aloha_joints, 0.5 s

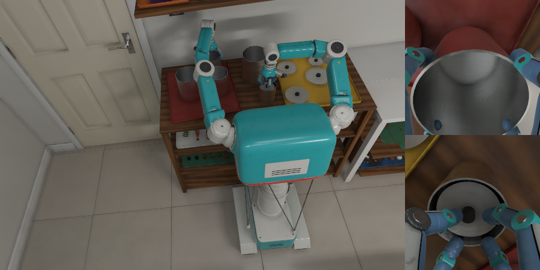R joints 118 36 -73 99 109 -92 -1, 407 -15 128, 9 0 -100, 1 100 0, 30, tips 0 -22 123, 22 0 123, 0 22 123, -23 0 123. L joints 113 37 -90 29 108 -98 -95, 660 268 142, 7 1 -100, 34 94 3, 98, tips 0 54 124, 55 0 124, 0 -57 124, -56 0 124. Torso joints 252. Base. Camera -740 289 1267, 60 5 -80, -6 -99 -11
[1.978, 0.653, -1.567, 0.510, 1.882, -1.702, -1.653, 0.78, 0.000, 0.054, 0.124, 0.055, 0.000, 0.124, 0.000, -0.057, 0.124, -0.056, 0.000, 0.124, 2.060, 0.637, -1.279, 1.728, 1.906, -1.598, -0.012, 0.24, 0.000, -0.022, 0.123, 0.022, 0.000, 0.123, 0.000, 0.022, 0.123, -0.023, 0.000, 0.123, 0.252, 0.000, 0.000, 0.000]

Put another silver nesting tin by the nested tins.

[2.030, 0.658, -1.552, 0.495, 1.871, -1.736, -1.653, 0.66, 0.000, 0.019, 0.118, 0.002, -0.002, 0.108, -0.003, 0.002, 0.108, 0.000, -0.002, 0.107, 2.037, 0.702, -1.284, 1.723, 1.900, -1.615, -0.086, 0.30, 0.000, -0.025, 0.123, 0.025, 0.000, 0.123, 0.000, 0.026, 0.123, -0.026, 0.000, 0.123, 0.251, 0.000, 0.000, 0.000]
